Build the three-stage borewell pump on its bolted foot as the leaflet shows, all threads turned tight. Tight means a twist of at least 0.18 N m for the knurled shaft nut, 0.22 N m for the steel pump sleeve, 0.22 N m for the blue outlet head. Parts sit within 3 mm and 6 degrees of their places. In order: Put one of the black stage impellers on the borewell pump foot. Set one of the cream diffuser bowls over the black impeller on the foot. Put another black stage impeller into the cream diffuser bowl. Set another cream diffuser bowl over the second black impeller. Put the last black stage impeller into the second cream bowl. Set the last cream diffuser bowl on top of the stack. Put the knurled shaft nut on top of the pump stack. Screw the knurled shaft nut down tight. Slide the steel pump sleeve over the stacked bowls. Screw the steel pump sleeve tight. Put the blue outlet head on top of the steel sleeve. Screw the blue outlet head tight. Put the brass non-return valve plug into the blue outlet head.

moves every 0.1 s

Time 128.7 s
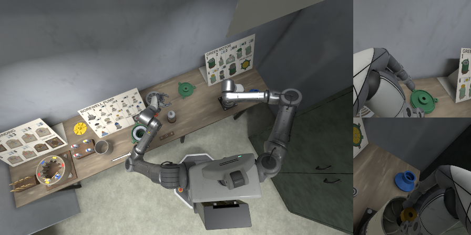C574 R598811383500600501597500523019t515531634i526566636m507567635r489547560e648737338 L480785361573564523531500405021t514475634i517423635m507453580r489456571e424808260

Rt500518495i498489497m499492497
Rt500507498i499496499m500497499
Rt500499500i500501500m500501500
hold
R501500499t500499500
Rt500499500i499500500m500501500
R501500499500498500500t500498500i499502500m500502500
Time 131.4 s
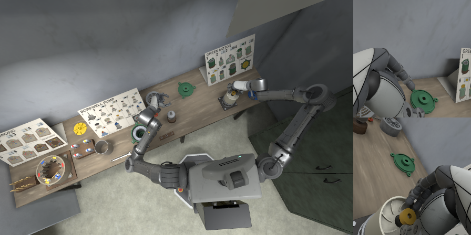C574 R597810384500600502409499542034t514525634i526576635m507576635r489543571e657698325 L480785361573564523531500405021t514475634i517423635m507453580r489456571e424808259

R503503496499489499500e498509505
R502502497499489500500e493505507
R499499499499488501500
R499498499500473501500e486508513
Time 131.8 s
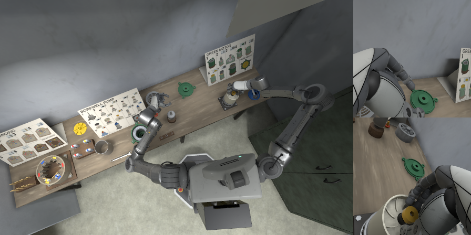C574 R598811383500600501404500527034t514525634i526576635m507576635r489543571e656700326 L480785361573564523531500405021t514475634i517423635m507453580r489456571e424808259

R499499499500456500500e485524519
R501500499499446499500e484536522
R502502499499444499500e482544523
R502501500499443499500e478547523
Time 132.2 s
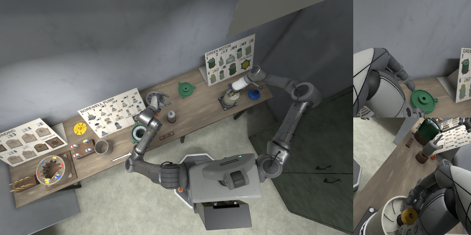C574 R598811383500600502409500458034t514525634i526576635m507576635r489543571e651711333 L480785361573564523531500405021t514475634i517423635m507453580r489456571e424808259

R502500499499444499500e472542522
R501499499499444498500
R499500499499444498500
R498499500499444499500
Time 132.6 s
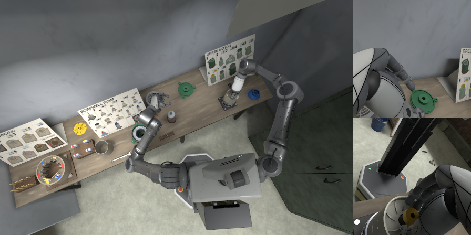C574 R599811383500600501468501405034t514525634i526576635m507576635r489543571e638721342 L480785361573564523531500405021t514475634i517423635m507453580r489456571e424808259

R499499499499443499500
R499499499500443499500
R499499499500443499500
R499499499500443499500
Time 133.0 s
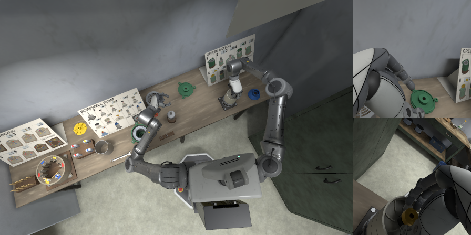C574 R598811383499600500546501411034t514525634i526576635m507576635r489543571e625718345 L480785361573564523531500405021t514475634i517423635m507453580r489456571e424808259

R500499499500444499500e485483500
R499499499500453499500
R499499499501465499500
R499500499501480500500
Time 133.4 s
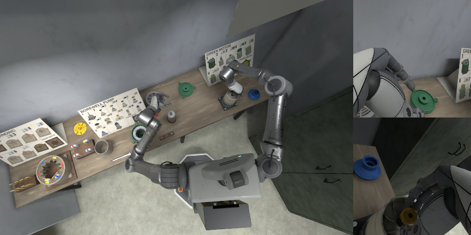C574 R598811383500600500591500459034t514525634i526576635m507576635r489543571e621710344 L480785361573564523531500405021t514475634i517423635m507453580r489456571e424808259

R500500499
hold
hold
Ri500499500m500499500
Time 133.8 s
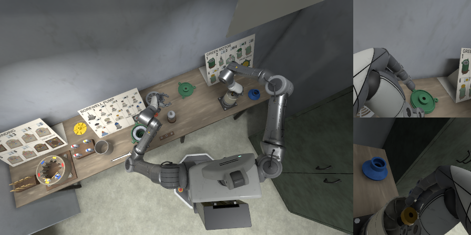C574 R598811383500600501594500465034t514525634i526576635m507576635r489543571e621709344 L480785361573564523531500405021t514475634i517423635m507453580r489456571e424808259

Rt501504500i500496500m500495500
R501499499500501500500i500496500
Ri500496500m500495500
Rt500503500i500496500m500495500
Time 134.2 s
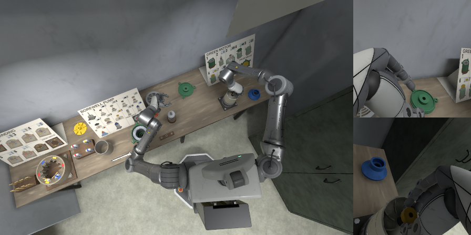C574 R598811383500600501593500464026t515529634i526572635m507570635r489543571e621710344 L480785361573564523531500405021t514475634i517423635m507453580r489456571e424808259

Rt500498500i500496500m500495500
Ri500496500m500495500
R501499498500503500500i500496500m500501500
R501500498500512500500i500495500
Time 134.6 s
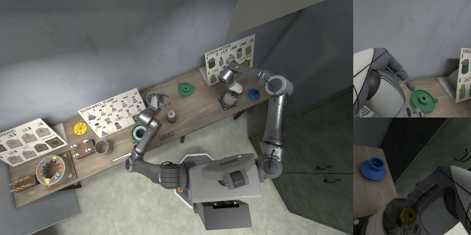C574 R598811383500600501592500461025t515527634i526567635m507568636r489543571e621710344 L480785361573564523531500405021t514475634i517423635m507453580r489456571e424808259

R500500499500524500500i499500500m500499499
R501500499500538500500t501509498i499497498m500494498r500500499
R501500499500549501500t501517496i498493497m499490497r500500497
R501500499501555501500t502523493i499489496m499488495
